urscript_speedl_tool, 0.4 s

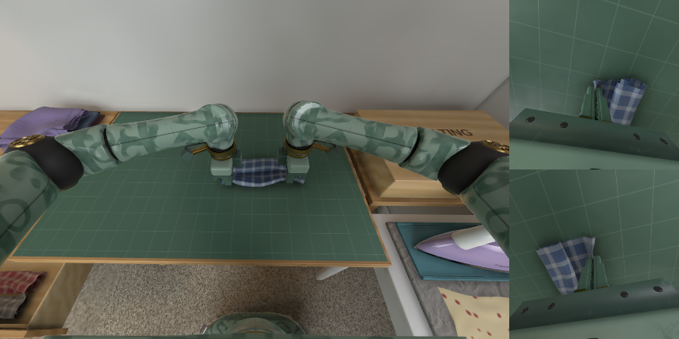R 105 458 330, 0 100 0, -1 0 -100, 2. L -79 463 326, 0 100 -1, 1 1 100, 2. Base. Head 0 52. Camera 1283, 0 78 62, 100 0 0

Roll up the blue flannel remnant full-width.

speedl(in_tool([0.000, -0.007, -0.010, -0.01, 0.00, 0.00]), a=5) # right
rq_move(251) # right
speedl(in_tool([0.000, 0.005, -0.015, 0.01, 0.00, 0.00]), a=5) # left
rq_move(252) # left
set_base([0.000, 0.000, 0.000])
set_head([0.00, 0.00])
